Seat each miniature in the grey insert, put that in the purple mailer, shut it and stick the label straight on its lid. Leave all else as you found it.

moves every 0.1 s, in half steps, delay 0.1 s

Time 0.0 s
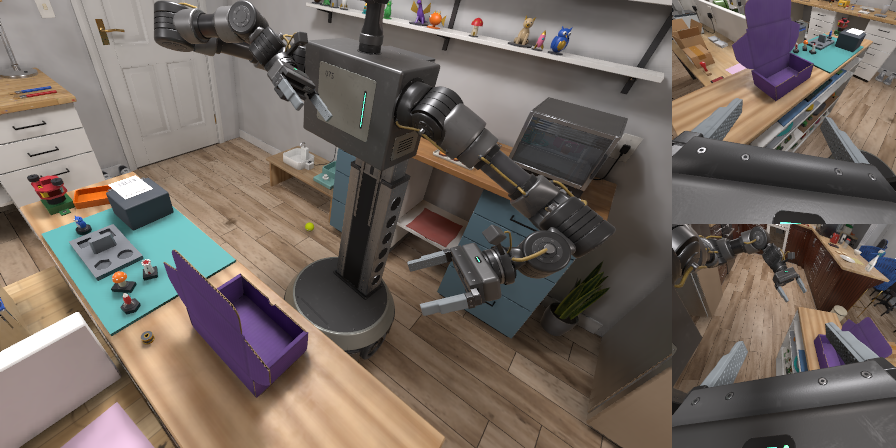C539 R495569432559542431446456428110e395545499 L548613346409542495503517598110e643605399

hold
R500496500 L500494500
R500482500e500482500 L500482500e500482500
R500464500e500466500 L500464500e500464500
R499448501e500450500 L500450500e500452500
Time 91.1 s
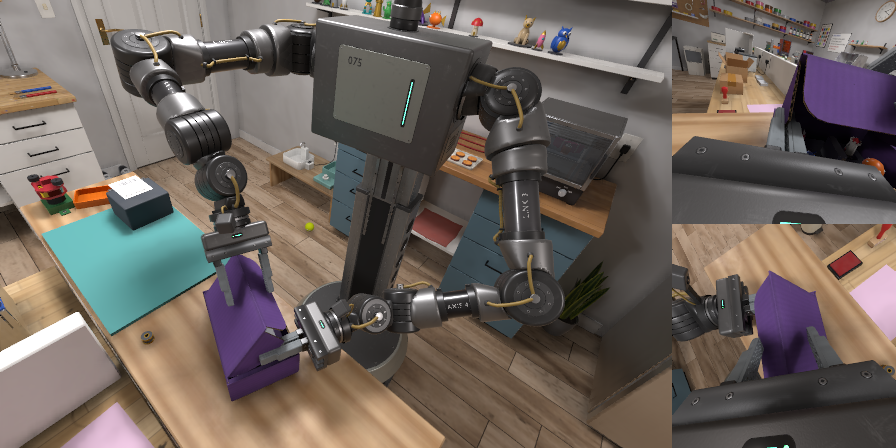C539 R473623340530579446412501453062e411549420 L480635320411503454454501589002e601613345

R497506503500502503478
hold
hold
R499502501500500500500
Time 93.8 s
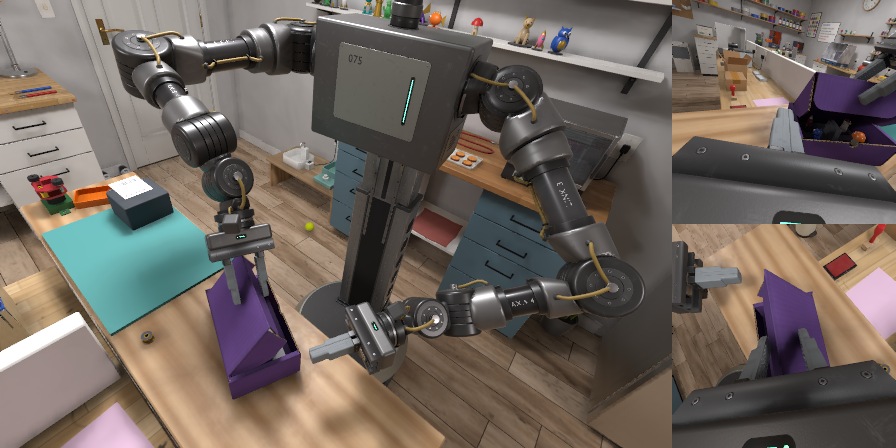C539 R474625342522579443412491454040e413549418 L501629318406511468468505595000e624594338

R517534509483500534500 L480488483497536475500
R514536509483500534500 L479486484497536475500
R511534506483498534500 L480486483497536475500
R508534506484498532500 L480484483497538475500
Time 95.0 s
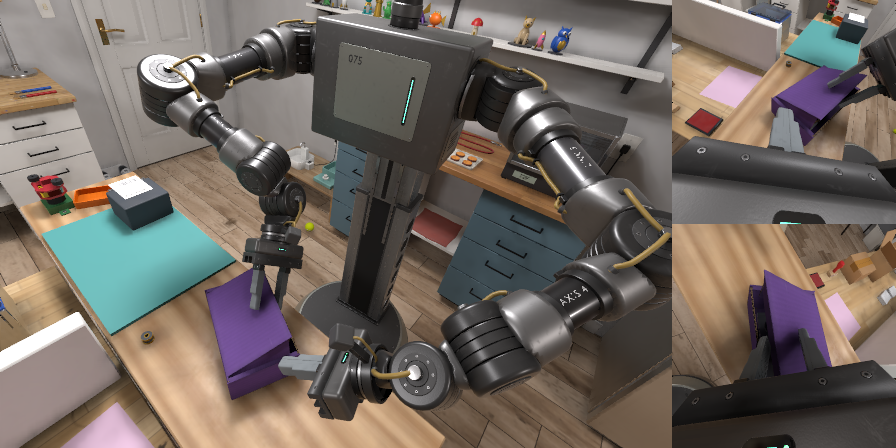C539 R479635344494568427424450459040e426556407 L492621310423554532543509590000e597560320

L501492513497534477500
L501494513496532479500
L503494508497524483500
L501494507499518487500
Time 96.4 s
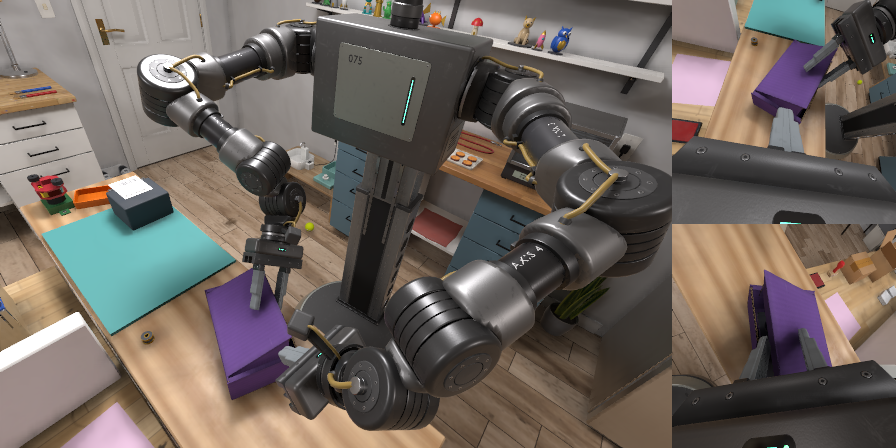C539 R479635344495569428423452459041e425556408 L493619313446568549567500574000e579548319

R507498504517502469522
R508498506520502463500
R511500506521500462500
R511500506519500462500e467504530
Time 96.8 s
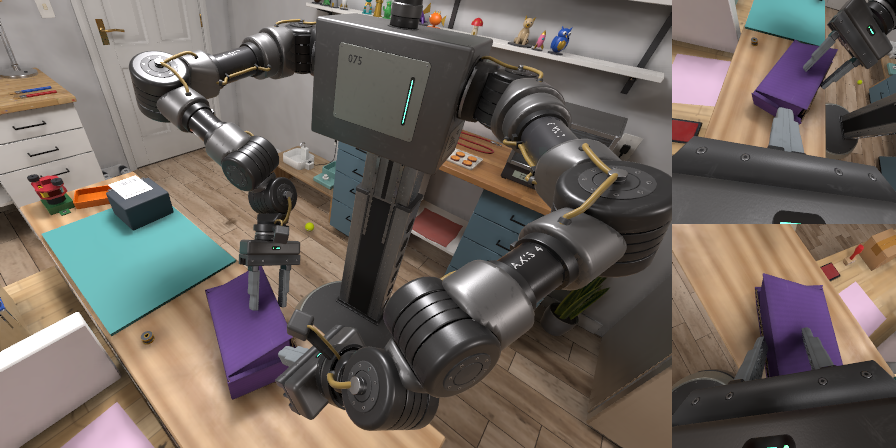C539 R481635345511577437414476455063e419556413 L493619313446568549567500574000e579548319

R513504507517500466500
R516516510514500472500
R514524509511500480500
R513530507506500489500
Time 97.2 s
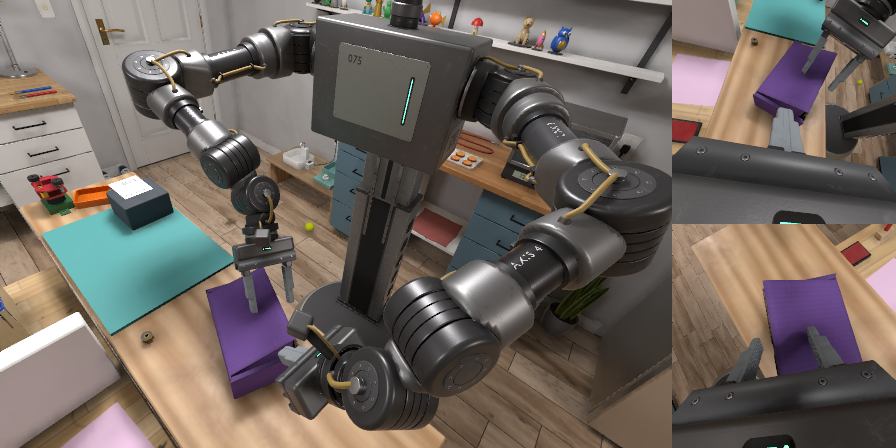C539 R483636346525579444411496454063e415559416 L492619313446568549567500574000e579548319

R507528504503500494500
R504524504
R503516503
hold
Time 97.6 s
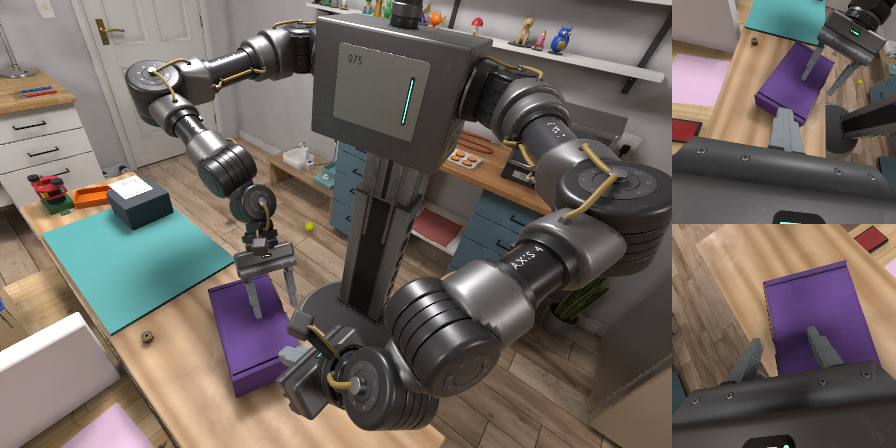C539 R484640347528579445411500454063e415562417 L493619313446568549567500574000e579548319

R501506501
hold
hold
R501492501
R499478504
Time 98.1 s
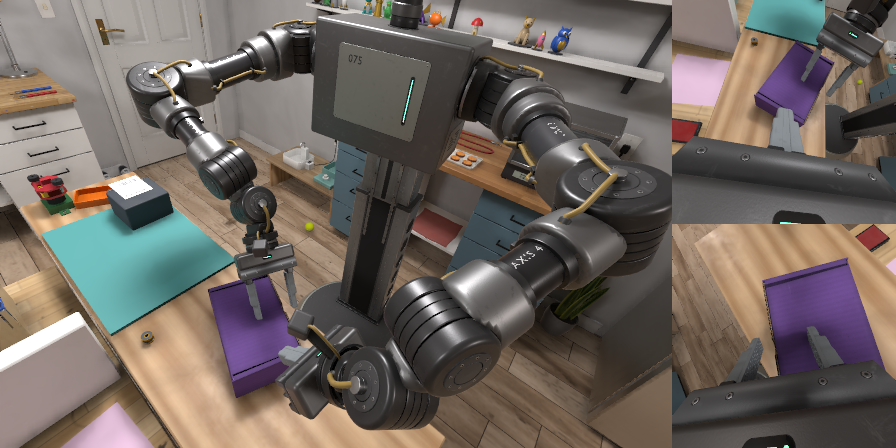C539 R484640347528579445411500454063e415562417 L493619313446568549567500574000e579548319

R487460513501502496500
R472452525500506492500
R447458549500510483500
R426470567499514476500e420494604
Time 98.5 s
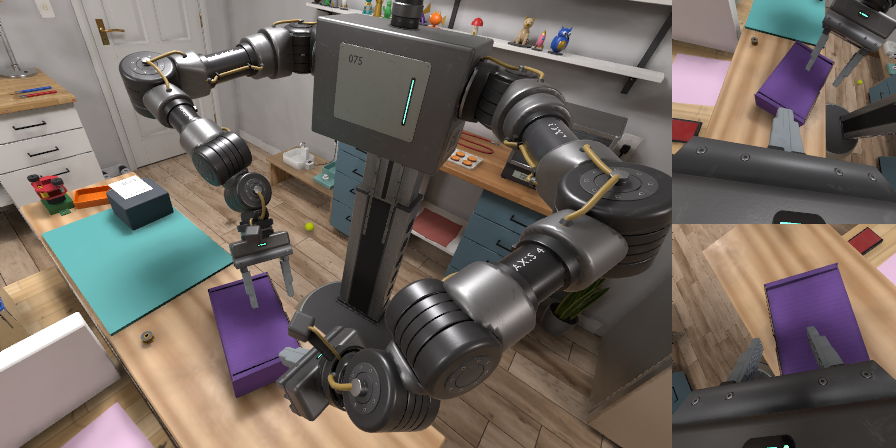C539 R479632351530578445410505457063e409558423 L493619312446568549567500574000e579548319

R413482580499516473500e414504630
R412486582500516472500e426510638
R412486582500518472500
R413486580500518472500
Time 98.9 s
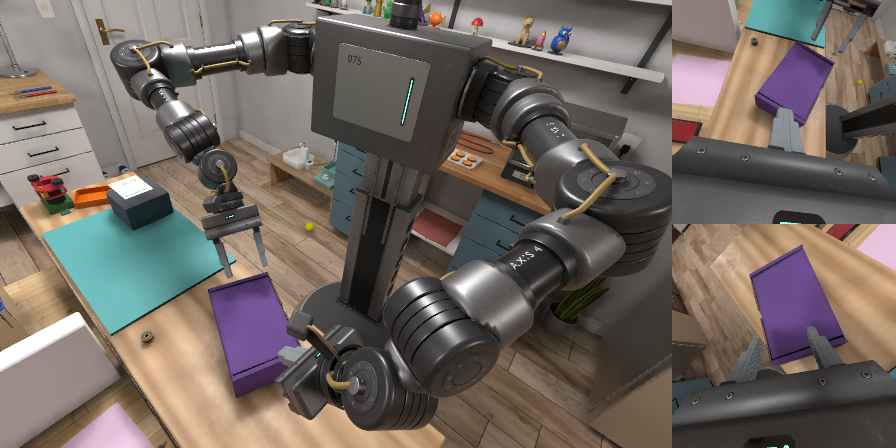C539 R460629369538571440408523469063e394559449 L492619313446568549567500574000e579548319

R413486583500516472500
R415486584499516470467
R416484586499518470500
R419484592500518472500e495486643
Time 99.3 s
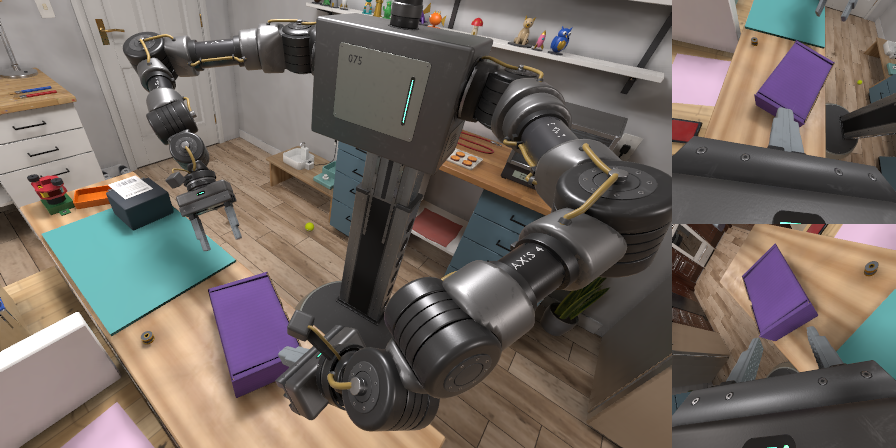C539 R446626383543563436410539478051e388560479 L492619313446568549567500574000e579548319

R423482590500516472500
R423482590499516473500
R422484592500516472500
R420484590500516472500
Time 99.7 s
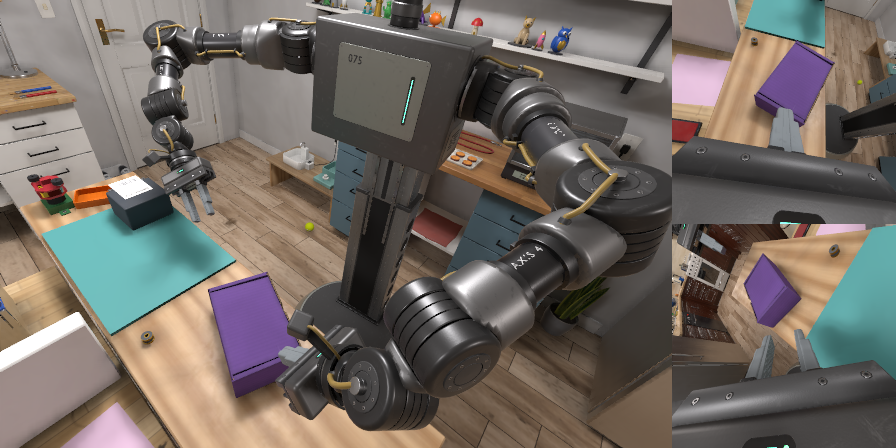C539 R431623400546555431417555488030e390556505 L493619313446568549567500574000e579548319

R419486592500518472500
R419486589500518472500
R419488589500516472500
R419488589499516473500
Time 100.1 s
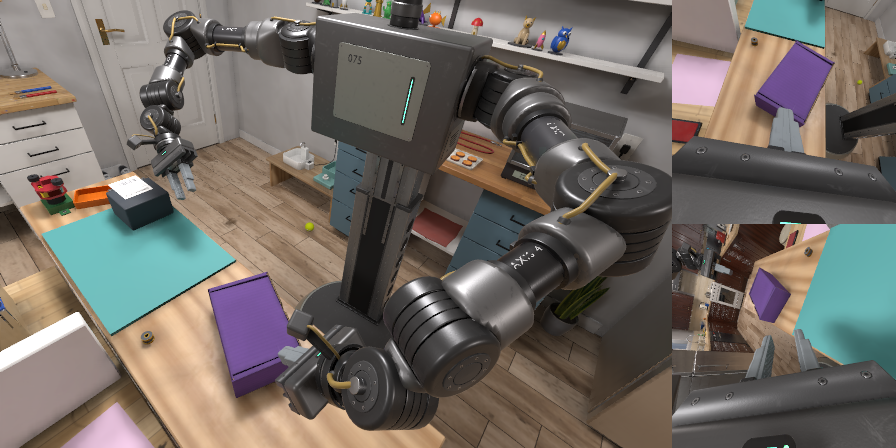C539 R415620418548546425428570497030e396552523 L493619313446568549567500574000e579548319

R418490590499518473500
R418492587500518472500
R412498584499516470500
R409506576500516472500
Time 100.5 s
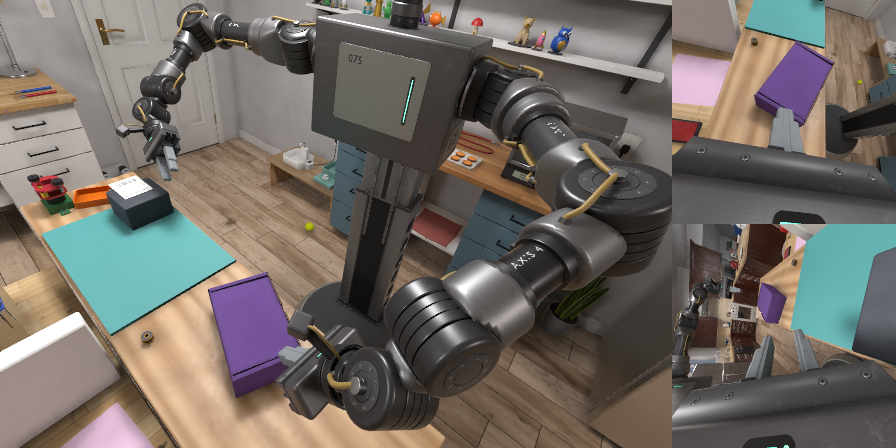C539 R399618435547537419443582504030e401549533 L493619313446568549567500574000e579548319

R406516567499516473500
R408522558499516476500
R423522545500512480500
R445516532500510486500
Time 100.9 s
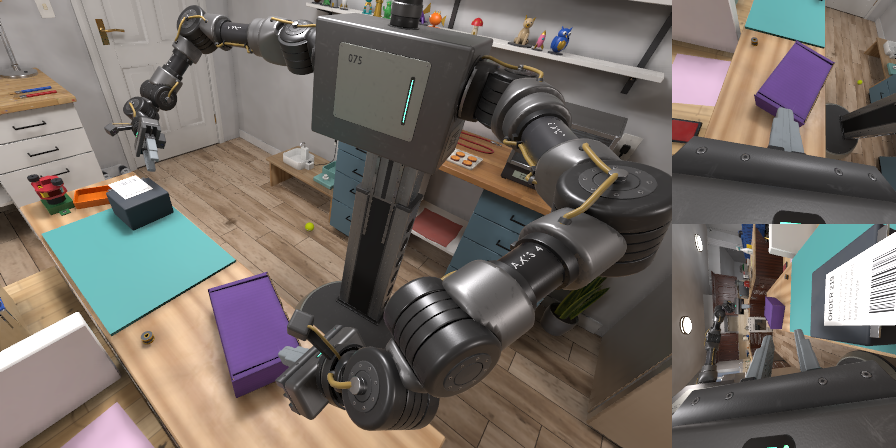C539 R380622448544529415458590510030e399552530 L492619313446568549567500574000e580548319

R462510521500508489500
R466508517499506490500
R466506514497506492500
R469510517499504490500
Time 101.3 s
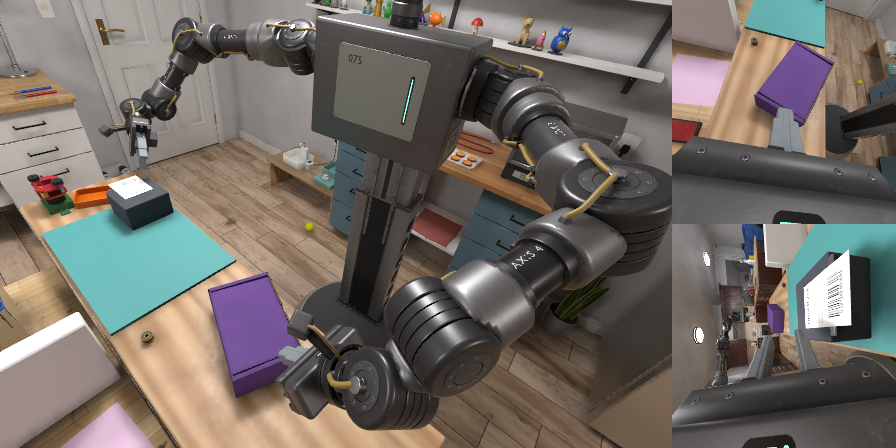C539 R373623451542527413464592511030e397561523 L493619313446568549567500574000e580548319

R470510515499504490500e511590477
R473512518499506490500e518588487
R472510520497508492500
R469508520499508493500
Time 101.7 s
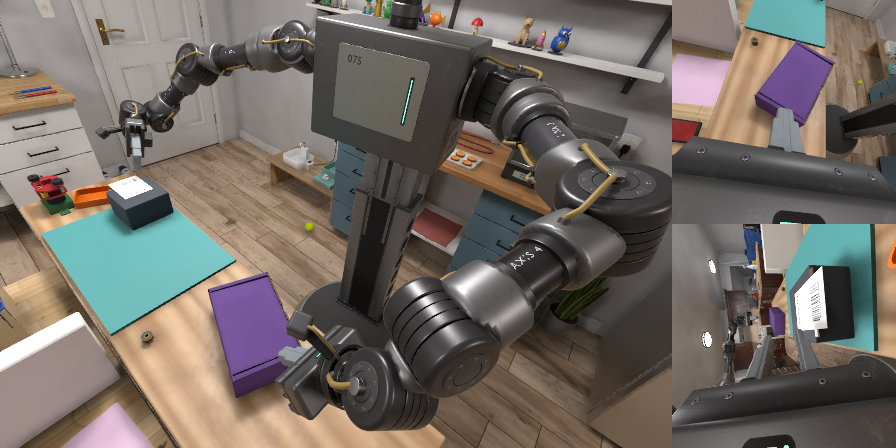C539 R367626456540524412470595512030e400577521 L492619313446568549567500574000e580548319

R469508520500506492500
R469508517500506492500
R463512520499506490500
R450518521499508487500
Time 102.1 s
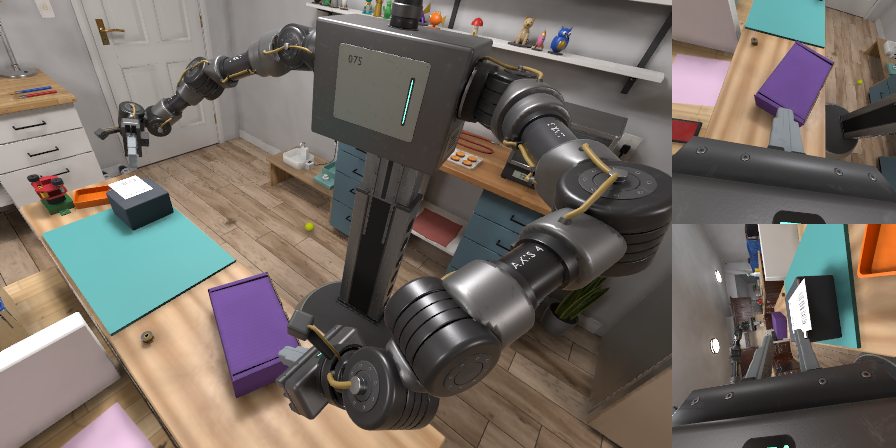C539 R361627459538522410476596513030e403585520 L493619313446568549567500574000e580548319

R453520515500508486500
R470518498500506489500
R490512487
R500506486500502500500
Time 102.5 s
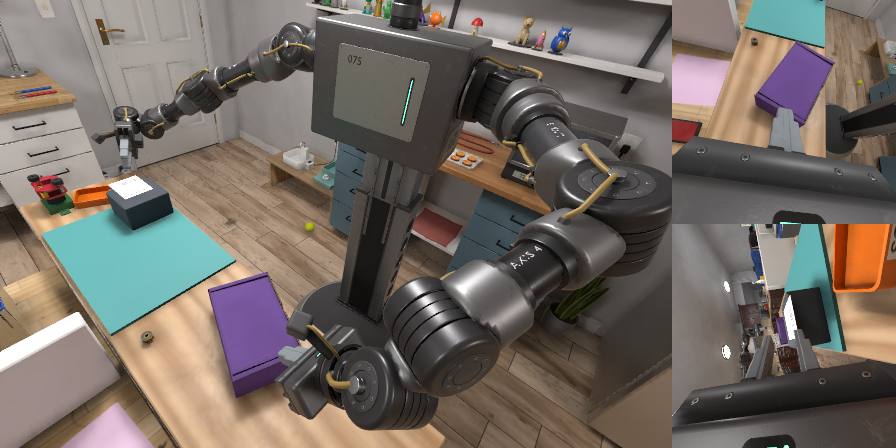C539 R355631460536519409483598513030e403591512 L492619313446568549567500574000e580548319

hold
hold
hold
R500502500
hold
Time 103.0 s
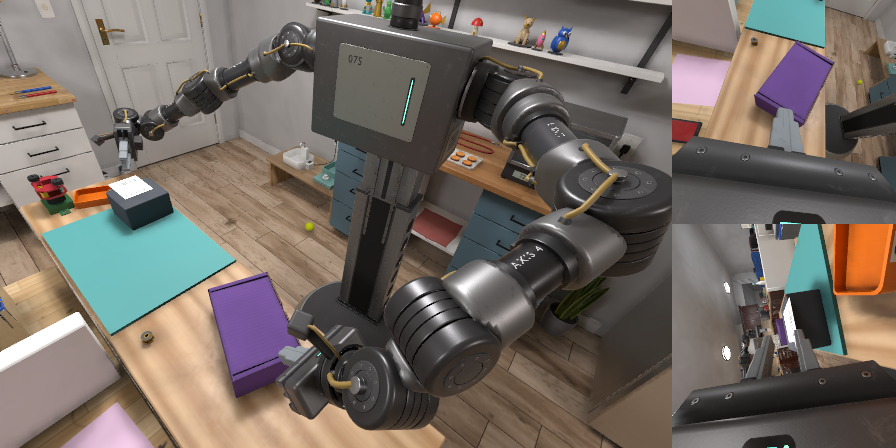C539 R355631459536519409483598513030e403591512 L492619313446568549567500574000e580548319

hold
hold
R504504493
R509508483
R514516469499500499500
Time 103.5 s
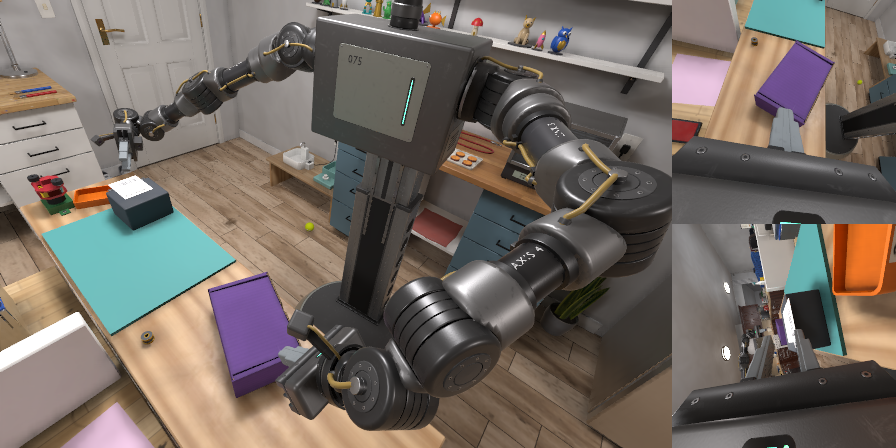C539 R356632459536519409483598513030e403591512 L493619313446568549567500574000e580548319

R517518460
R519518456
R516512459500502500500
R511506469
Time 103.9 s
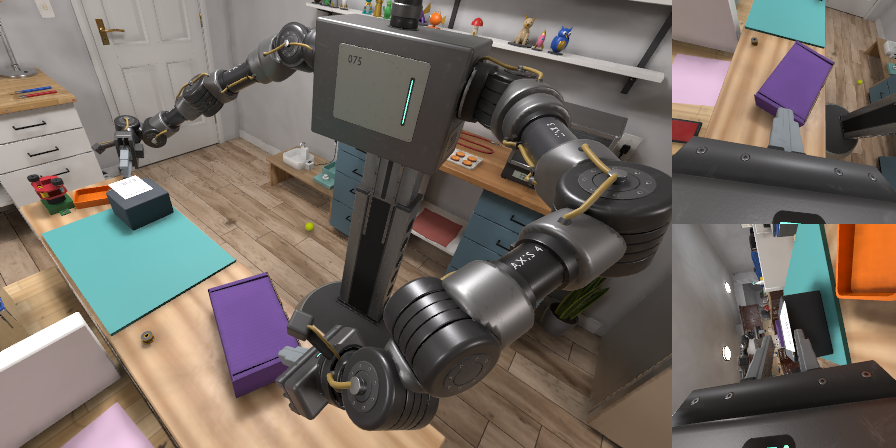C539 R359635450536518408484598513030e403593510 L492619313446568549567500574000e580548319

R509504480
R504502490
hold
hold
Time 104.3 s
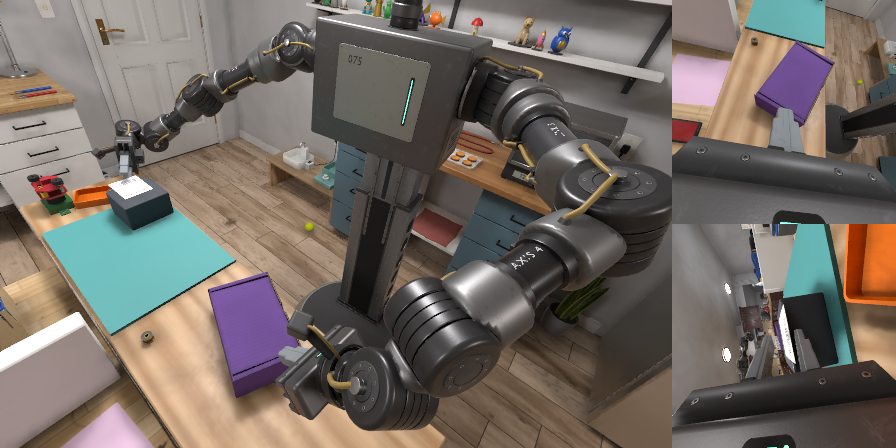C539 R360636447535518408484598513030e403593510 L492619313446568549567500574000e580548319

R500498500500500500470
hold
hold
hold
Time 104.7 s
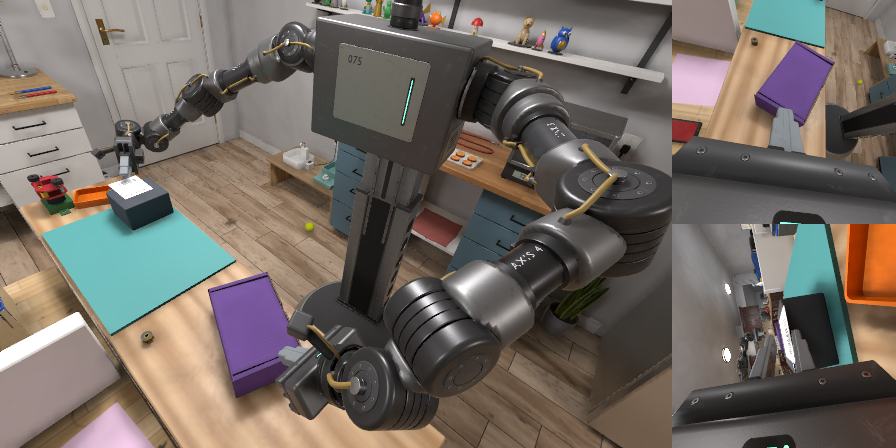C539 R360636447535518408484598513008e403593510 L493619313446568549567500574000e580548319

hold
hold
hold
hold
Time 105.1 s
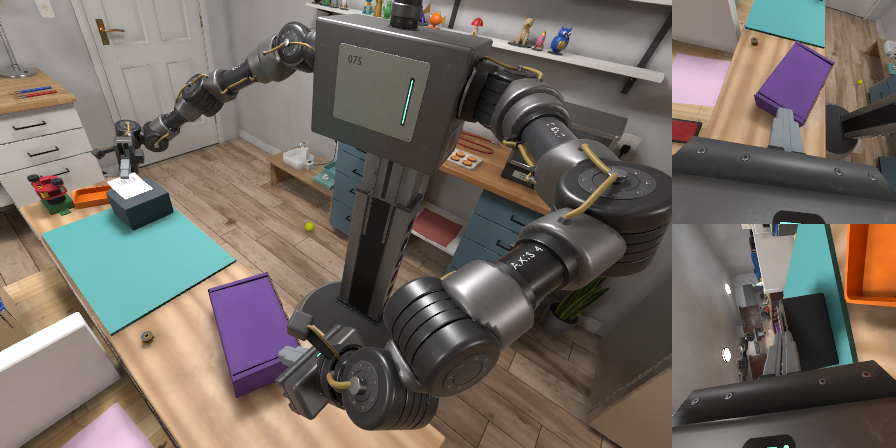C539 R360636447535518408484598513000e403593510 L492619313446568549567500574000e580548319

R503492500
R504480499
R506458494
R511442489
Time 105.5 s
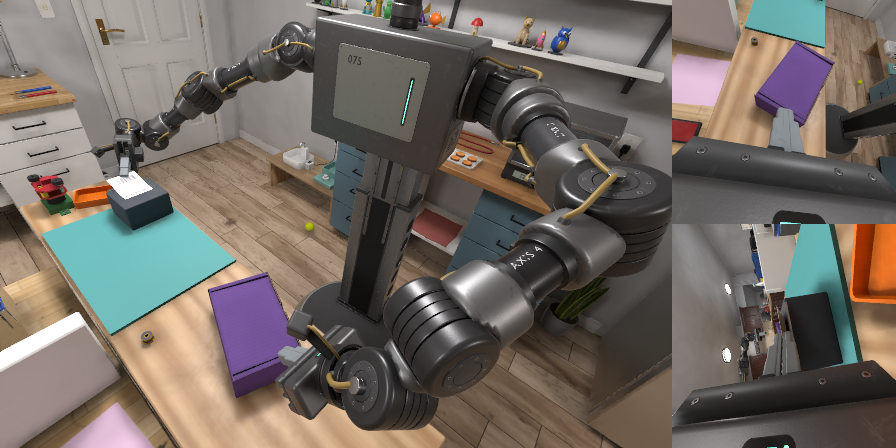C539 R361631447535518408484598513000e402589512 L492619313446568549567500574000e580548319

R521434479501500501500e472398539
R531440472e470372544
R544456462503504503500e479366547
R561478448506508506500e493388544
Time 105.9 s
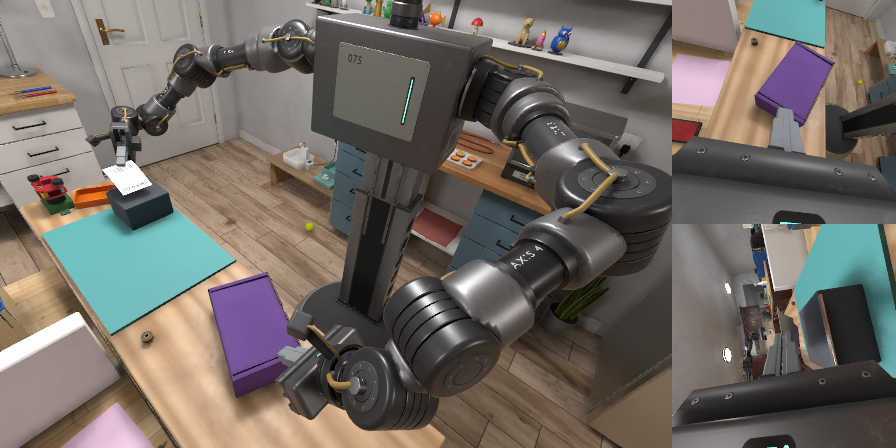C539 R366621441534519408483598514000e397568520 L493619313446568549567500574000e579548319

R577494435507510507500e503416542
R588500427510510507500
R594502421511508509500
R594500418510508510500
